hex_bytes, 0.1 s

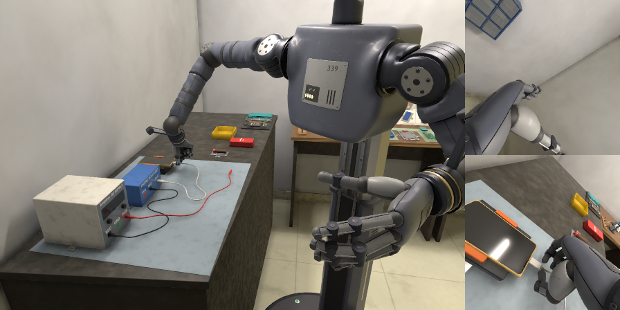R -232 573 1243, -2 100 -6, 16 6 98, 6, tips 16 32 107, 18 62 108, 7 45 67, -10 42 58, -22 40 53. L 113 224 356, -96 5 28, 27 -16 95, 96, tips 15 12 123, 21 -106 124, 4 -106 125, -13 -107 122, -28 -104 102. Base. Camera 603, -1 39 92, 100 2 0

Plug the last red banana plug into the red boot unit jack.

800800800800800800EE88008008008067E17FF7F37FF8328018097F08017FF7F18008008008008008000008008008008008008008008008008008008008008008007FE8007FE
